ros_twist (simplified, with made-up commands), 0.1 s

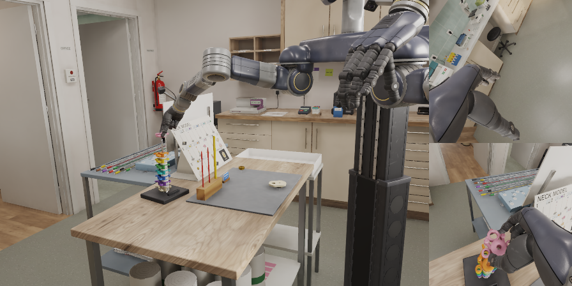R 466 -629 280, 44 -4 -90, -12 -99 -2, 25, tips 15 18 124, 15 72 125, 7 45 63, -10 43 56, -22 42 51. L 363 378 499, 0 0 -100, -100 0 0, 96, tips 15 12 123, 21 -106 124, 4 -106 125, -13 -107 122, -28 -104 102. Base. Camera 831 805 565, -38 -90 -23, -92 40 -4

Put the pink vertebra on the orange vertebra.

right_twist: {linear: {x: 0.033, y: 0.045, z: -0.041}, angular: {x: 0.15, y: 0.01, z: -0.05}}
right_gripper: {position: 0.010}
right_thumb: {thumb_x: 0.000, thumb_y: 0.000, thumb_z: 0.000}
right_index: {index_x: 0.000, index_y: 0.000, index_z: 0.000}
right_middle: {middle_x: 0.000, middle_y: 0.000, middle_z: 0.000}
right_ring: {ring_x: 0.000, ring_y: 0.000, ring_z: 0.000}
right_little: {little_x: 0.000, little_y: 0.000, little_z: 0.000}
left_twist: {linear: {x: 0.001, y: 0.004, z: -0.001}, angular: {x: 0.00, y: 0.00, z: 0.00}}
left_gripper: {position: 0.096}
left_thumb: {thumb_x: 0.000, thumb_y: 0.000, thumb_z: 0.000}
left_index: {index_x: 0.000, index_y: 0.000, index_z: 0.000}
left_middle: {middle_x: 0.000, middle_y: 0.000, middle_z: 0.000}
left_ring: {ring_x: 0.000, ring_y: 0.000, ring_z: 0.000}
left_little: {little_x: 0.000, little_y: 0.000, little_z: 0.000}
cmd_vel: {linear: {x: 0.000, y: 0.000}, angular: {z: 0.00}}
